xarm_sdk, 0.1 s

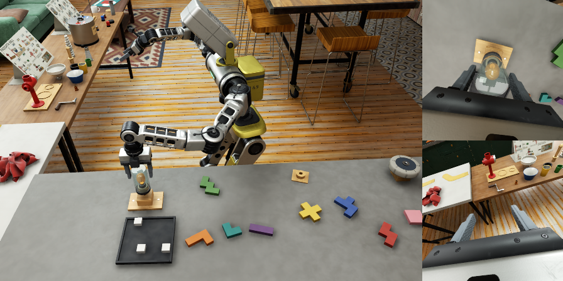R 506 -471 259, 80 -25 -55, -30 -95 0, 79. L 520 412 164, 0 1 -100, -98 22 0, 72. Base. Camera 469 1385 1088, -18 -75 -64, -96 26 -3
right.set_servo_cartesian([505.7, -470.8, 258.9, -179.7, -56.9, -17.8])
right.set_gripper_position(611)
left.set_servo_cartesian([520.0, 412.3, 163.5, 179.9, 0.3, -102.6])
left.set_gripper_position(555)
base.move(0.0, 0.0, 0.0)

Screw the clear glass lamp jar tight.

right.set_servo_cartesian([505.6, -470.7, 259.0, -179.7, -56.9, -17.8])
left.set_servo_cartesian([520.2, 412.2, 163.2, 179.9, 0.3, -76.8])
